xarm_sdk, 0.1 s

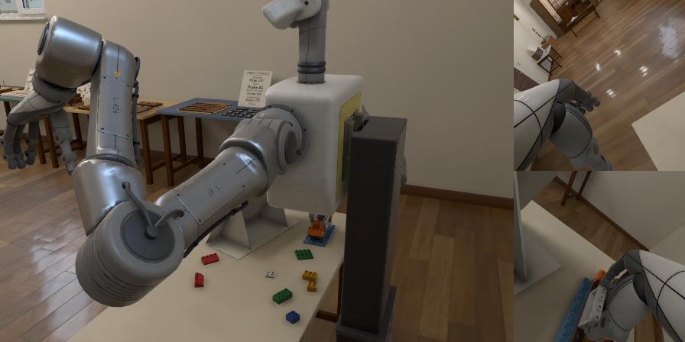R 223 -662 92, 0 0 -100, -3 -100 0, 38, tips 13 14 134, 16 87 135, 7 49 68, -11 47 60. L 403 449 667, 0 0 -100, -100 0 0, 104, tips 9 10 133, 25 -112 135, 6 -113 135, -11 -113 131. Base. Camera -241 974 917, 38 -86 -34, -92 -40 -2
right.set_servo_cartesian([223.2, -661.6, 91.8, 179.8, -0.1, -1.9])
right.set_gripper_position(309)
right.move_thumb(12.6, 14.0, 133.9)
right.move_index(16.3, 87.2, 135.3)
right.move_middle(7.0, 48.6, 67.6)
right.move_ring(-10.7, 47.1, 60.2)
left.set_servo_cartesian([402.5, 449.1, 666.8, -179.9, -0.1, -90.0])
left.set_gripper_position(850)
left.move_thumb(8.8, 10.0, 133.1)
left.move_index(24.9, -112.4, 134.9)
left.move_middle(6.5, -112.6, 135.3)
left.move_ring(-11.3, -113.2, 131.3)
base.move(0.0, 0.0, 0.0)

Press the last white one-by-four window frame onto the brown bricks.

right.set_servo_cartesian([221.0, -661.8, 89.4, 179.7, -0.1, -1.9])
right.set_gripper_position(184)
right.move_thumb(13.6, 43.0, 128.9)
right.move_index(19.0, 59.3, 129.3)
right.move_middle(7.0, 47.8, 68.2)
right.move_ring(-10.7, 47.2, 60.1)
left.set_servo_cartesian([402.4, 449.2, 666.7, -179.9, -0.1, -90.0])
